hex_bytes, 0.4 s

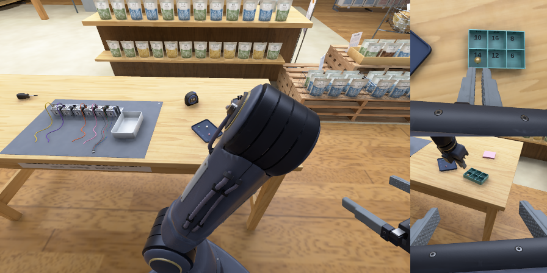R 337 346 178, -26 43 86, 93 -12 34, 110. L 152 527 533, 18 88 45, 95 -3 -32, 8. Camera 1464, 0 72 70, 100 0 0

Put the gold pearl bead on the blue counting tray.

7FF8017FF7FF8008000007FD80680086678C7B5EAB
